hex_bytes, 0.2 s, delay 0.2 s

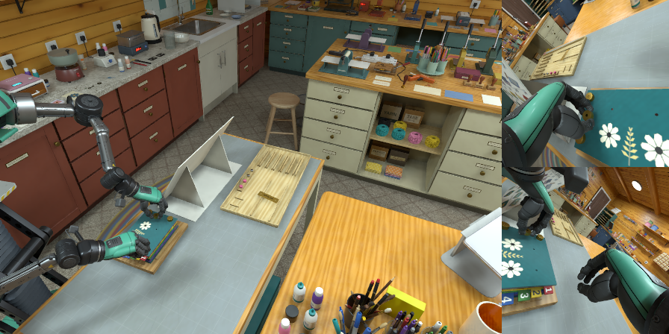R -337 844 642, 36 91 22, 76 -42 50, 3, tips 15 38 124, 23 56 126, 6 56 126, -10 40 66, -21 39 60. L -344 886 844, 1 100 2, -96 1 -28, 12, tips 15 -32 124, 24 -57 126, 6 -60 125, -10 -43 56, -22 -42 51. Base. Camera 977, 1 61 79, 100 -1 0

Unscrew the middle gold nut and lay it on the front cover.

800800800800800800F7680080080080080080080080080080080080080080080082781280280A8049E9FF8800800800800800800800800800800800800800800800800800800
